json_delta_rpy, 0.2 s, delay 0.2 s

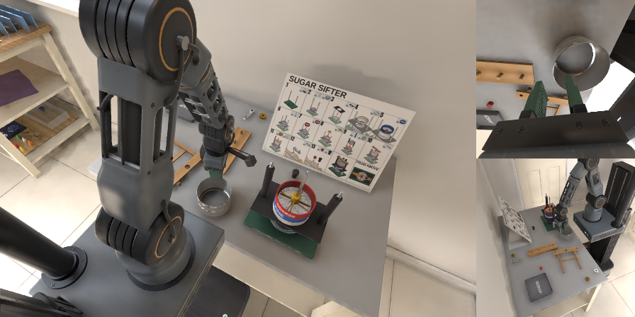R 347 12 124, 0 0 -100, -97 -26 0, 34. Base. Camera -36 -217 741, 57 25 -78, 45 -89 5

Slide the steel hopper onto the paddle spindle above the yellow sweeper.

{"arm": {"position": {"x": 0.0, "y": 0.7, "z": -6.5}}}
